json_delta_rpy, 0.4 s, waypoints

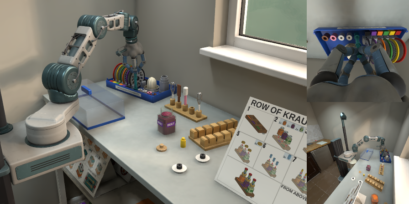R 679 348 138, 18 10 -98, 56 81 18, 8, tips 0 -11 156, 16 0 157, 0 16 157, -12 0 156. Base. Camera -302 -1128 701, 55 74 -39, 80 -60 -1

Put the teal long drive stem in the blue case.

{"arm": {"position": {"x": 0.1, "y": 0.0, "z": -8.8}, "rotation": {"roll": 0.0, "pitch": -0.1, "yaw": 0.0}, "grip": 0.00, "thumb": {"thumb_x": 0.0, "thumb_y": 19.0, "thumb_z": -11.9}, "index": {"index_x": -28.0, "index_y": 2.0, "index_z": -18.0}, "middle": {"middle_x": -1.0, "middle_y": -31.0, "middle_z": -21.0}, "ring": {"ring_x": 22.1, "ring_y": 2.0, "ring_z": -14.1}}}
